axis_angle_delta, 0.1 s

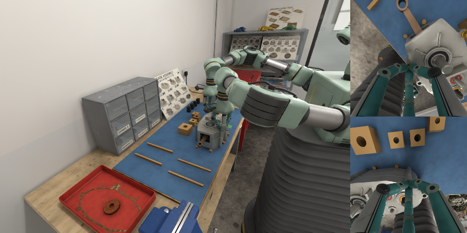R 559 -103 135, 0 1 -100, -74 -67 0, 2, tips 0 -9 146, 8 3 145, -8 5 146. L 481 86 134, 0 0 -100, 95 -31 0, 5, tips 0 11 147, 7 -6 147, -10 -4 146. Base. Camera 461 789 567, 30 -83 -47, -95 -31 -6

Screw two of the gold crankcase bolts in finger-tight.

right position: 0.0 -0.1 -0.2; rotation: -0.01 0.01 -1.00 36.0; gripper: 0.0; thumb: 0.0 0.4 -0.1; index: -0.4 -0.2 -0.2; middle: 0.5 -0.3 -0.3
left position: 0.0 0.0 -0.2; rotation: 0.00 0.00 -1.00 37.0; gripper: 0.0; thumb: 0.0 -0.6 -0.2; index: -0.6 0.8 -0.4; middle: 0.8 0.2 -0.3
base: 0.0 0.0 0.0
